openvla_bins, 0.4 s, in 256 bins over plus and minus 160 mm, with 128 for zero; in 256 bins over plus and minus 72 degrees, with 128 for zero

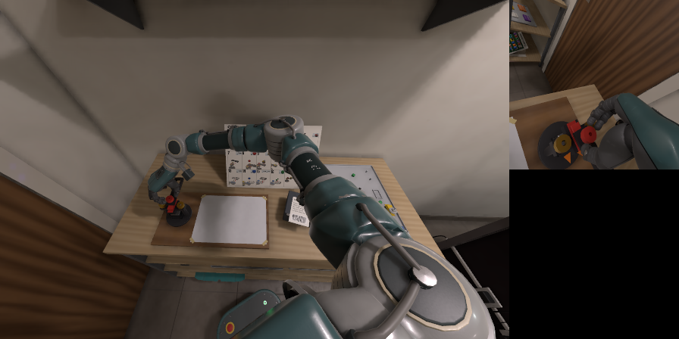R -318 103 631, -5 66 75, -85 37 -38, 29, tips 15 25 124, 24 69 125, 6 69 125, -10 40 66, -22 39 59. Base. Head -29 50. Camera 703, 0 -64 -77

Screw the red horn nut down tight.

126 129 128 132 99 86 79 128 128 128 128 128 128 128 128 128 128 128 128 128 128 128 128 128 128 128 128
